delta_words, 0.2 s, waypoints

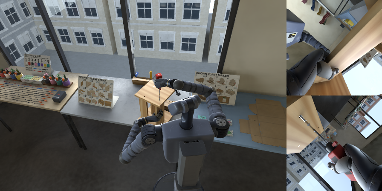R 38 906 1176, -24 9 97, -93 28 -25, 0, tips 24 33 125, 21 47 113, 5 33 94, -8 32 94, -26 43 104. L 51 1224 1126, 55 -25 80, -82 -1 57, 11, tips 16 -33 124, 22 -59 125, 4 -59 125, -13 -59 121, -27 -58 109. Base. Camera 2225, -5 67 74, 100 8 0

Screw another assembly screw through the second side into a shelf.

R right 1 down 5 near 2 tipaway 0t497520495i499486492m501493483r502493490l510492494 L right 1 near 1 tipaway 0 close 11t506450467i497529486m501513494r501506498l501503499
